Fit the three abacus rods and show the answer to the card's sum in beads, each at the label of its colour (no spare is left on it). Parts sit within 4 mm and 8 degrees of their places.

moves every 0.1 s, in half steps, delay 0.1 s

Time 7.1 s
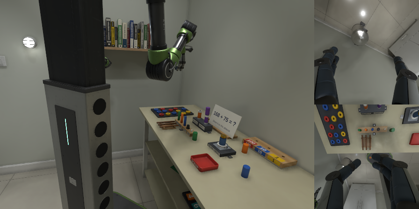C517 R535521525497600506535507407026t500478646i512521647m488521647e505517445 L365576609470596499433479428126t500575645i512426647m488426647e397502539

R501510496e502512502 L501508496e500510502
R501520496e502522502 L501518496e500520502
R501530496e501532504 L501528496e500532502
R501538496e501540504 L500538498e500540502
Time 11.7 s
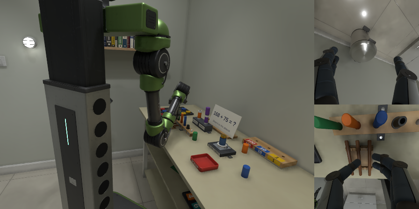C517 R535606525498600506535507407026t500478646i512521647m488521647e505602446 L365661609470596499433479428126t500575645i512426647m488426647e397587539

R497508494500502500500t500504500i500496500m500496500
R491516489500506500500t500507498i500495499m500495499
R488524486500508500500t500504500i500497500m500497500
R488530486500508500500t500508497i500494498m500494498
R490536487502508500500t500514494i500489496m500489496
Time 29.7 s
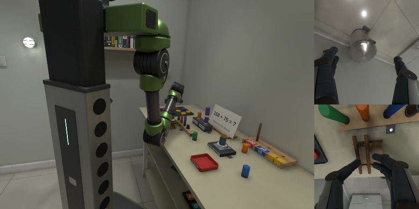C517 R529607531498600506529506404026t500478645i512521646m488520646e504602447 L365661609470596499433479428126t500575645i512426647m488426647e397587539

hold
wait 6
R502500498
hold
hold
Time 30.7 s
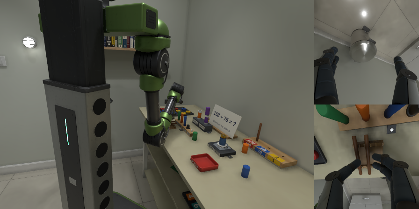C517 R529608531498600506529506404026t500478645i512521646m488520646e504602446 L365661609470596499433479428126t500575645i512426647m488426647e397587539

hold
R502514496t500504500i500497500m500497500
R504530497502500500500i500496500m500496500
R505540495
R502540496t500503499i500499500m500499500
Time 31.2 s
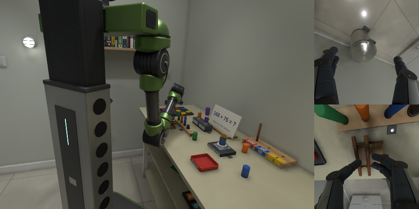C517 R529610531498600506529506404021t500481645i512519646m488519646e503602445 L365661609470596499433479428126t500575645i512426647m488426647e397587539

R501536496t500509497i500494498m500494498
R500532498t500502500i500499500m500499500
R500526498t500506498i500495499m500495499
R500520498t500495502i500501501m500502501
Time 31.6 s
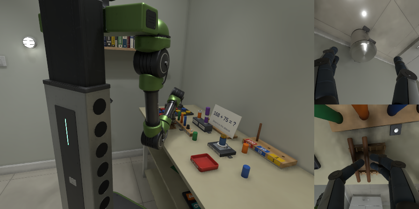C517 R529617531498600507529507405011t500486644i512515645m488515645e501603441 L365661609470596499433479428126t500575645i512426647m488426647e397587539

R500514498m500502501
Rt500495502
hold
hold
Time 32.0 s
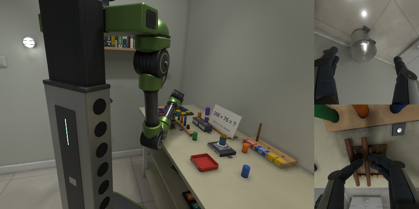C517 R529619531498600507529507405016t500483645i512516646m488516646e501603441 L365661609470596499433479428126t500575645i512426647m488426647e397587539

hold
Rt500505500i500496500m500495500
hold
Rt500505500
Rt500506500i500496500m500495500
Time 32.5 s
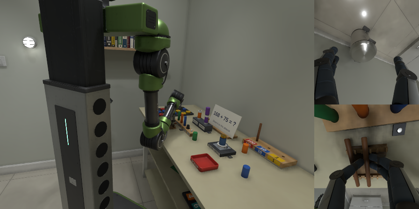C517 R529619531498600507529507405010t500486646i512513646m488513647e501603441 L365661609470596499433479428126t500575645i512426647m488426647e397587539

R502500498t500506498i500496499m500496499
Rt500518490i500487494m500486493
Rt500529482i500478489m500477488
R500500498t500531480i500475487m500474486
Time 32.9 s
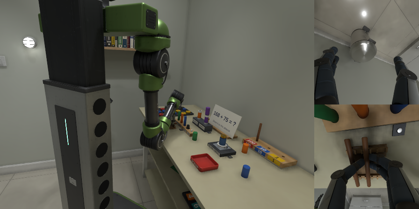C517 R530620531498600507529507405006t500489644i512512646m488512646e501603441 L365661609470596499433479428126t500575645i512426647m488426647e397587539

Rt500529481i500474486
hold
R501490496t500528482m500473486
R501476496t500528483
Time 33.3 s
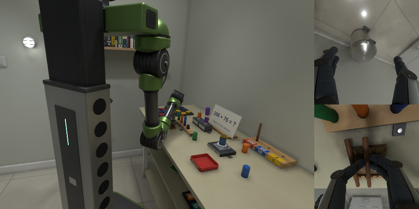C517 R530620531498600507529507405005t500490644i512512646m488512646e501603441 L365661609470596499433479428126t500575645i512426647m488426647e397587539

R496454498
R492430497
R493410491
R504394482
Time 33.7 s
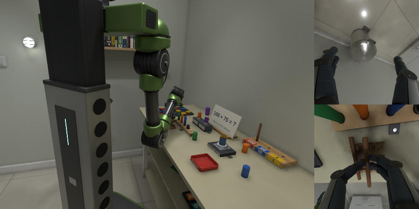C517 R529612531498600507529507405005t500490644i512512646m488512646e502602443 L365661609470596499433479428126t500575645i512426647m488426647e397587539

R526390469503498494500
R554396456507496489500
R580412444512494481500
R599428434518490472500
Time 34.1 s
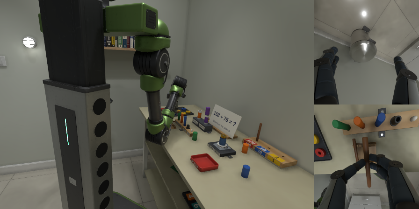C517 R536593525503599511531509405005t500490644i512512646m488512646e508601450 L365661609470596499433479428126t500575645i512426647m488426647e397587539

R610442431520488466500
R614450430523488463500
R616456430525488461500
R618462428525488459500
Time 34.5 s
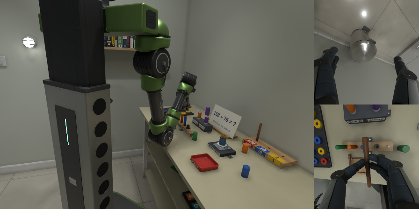C517 R555583514521595524540514409005t500490644i512512646m488512646e512601447 L365661609470596499433479428126t500575645i512426647m488426647e397587539

R620470427525488459500
R620478427525488459500
R622486427525488459500t500527484m500473485
R622494427525488459500
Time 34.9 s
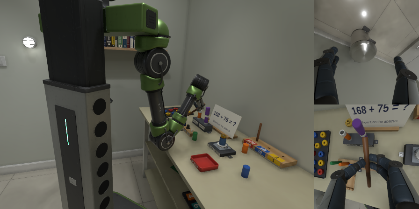C517 R575579503540583540550517415005t500490644i512512646m488512646e512602439 L365661608470596499433479428126t500575645i512426647m488426647e397587539

R622500425525488459500
R622502425525488459500
R624502425526488457500
R624504425526488457500
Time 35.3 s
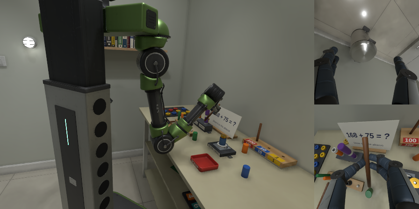C517 R593579492551567553559517421005t500490644i512512646m488512646e512602435 L365661608470596499433479428126t500575645i512426647m488426647e397587539

R624504425525488459500
R624508427525488459500
R624514427525488459500
R624520427525490459500i500473485
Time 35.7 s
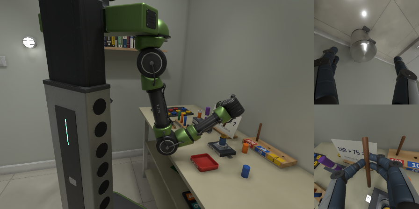C517 R617580479561542567569513429005t500490644i512512646m488512646e520600431 L365661608470596499433479428126t500575645i512426647m488426647e397587539

R624524427525490459500
R622528429527490459500
R622532429525490461500
R622536429523490465500
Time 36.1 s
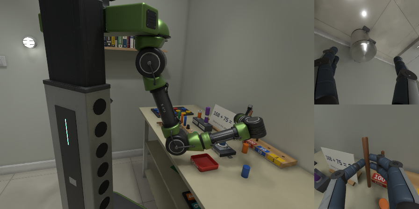C517 R635583469563520575576507435005t500490644i512512646m488512646e529597427 L365660608470596499433479428126t500575645i512426647m488426647e397587539

R617538432518492470500
R607538439513494479500
R585536450508498487500
R557530465t500526485m500472485
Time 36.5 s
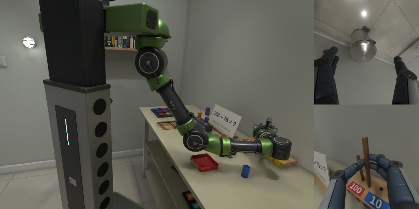C517 R656590458561501580580501439005t500490644i512512646m488512646e552584420 L365660608470595499433479428126t500575645i512426647m488426647e397587539

R533524480
R516516488
R507510493
R505506495
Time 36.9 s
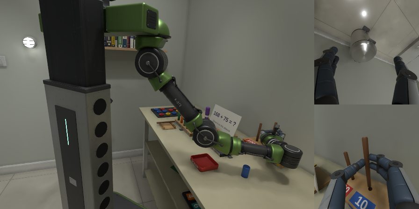C517 R661593455561500579579500439005t500490644i512512646m488512646e557580418 L365660608470595499433479428126t500575645i512426647m488426647e397587539

hold
hold
hold
hold
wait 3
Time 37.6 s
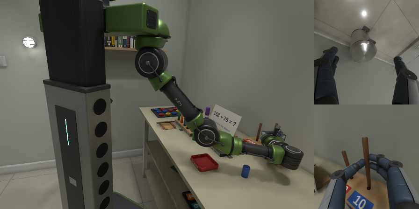C517 R661594455561500579579500439005t500490644i512512646m488512646e558579418 L365660608470595499433479428126t500575645i512426647m488426647e397587539

hold
R496498501
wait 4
R496500499
R496504501
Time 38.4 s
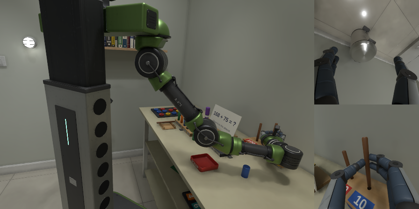C517 R661594455561500579579500439005t500490644i512512646m488512646e558579418 L365660608470595499433479428126t500575645i512426647m488426647e397587539

R496508501t500526486i500473484m500472484
R496510501
R498510500
R498510500
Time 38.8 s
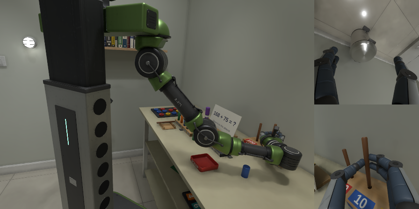C517 R661596455561500579579500439005t500489644i512511645m488511646e558579418 L365660608470595499433479428126t500575645i512426647m488426647e397587539

R498510500
R498508500
hold
hold
